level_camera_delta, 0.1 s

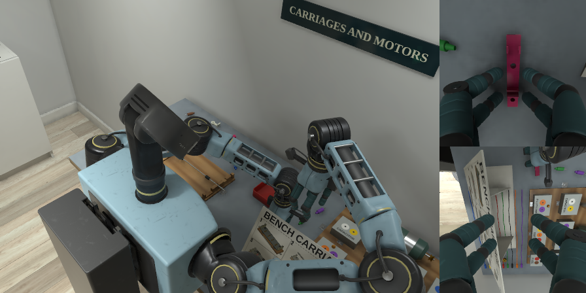R 239 708 596, 0 100 0, 72 0 69, 44, tips 18 -30 131, 19 30 131, -19 30 131, -19 -30 131. L 218 1018 751, 0 100 0, -61 0 -79, 22, tips 18 19 132, 19 -20 131, -19 -21 131, -19 21 131. Base. Camera 1039, 2 66 75, 100 -3 0

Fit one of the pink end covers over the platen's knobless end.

R500500500500500500499t500500500i500500500m500500500r500500500 L500508499500500500489t500494500i500506500m500504500r500495500 B500500500
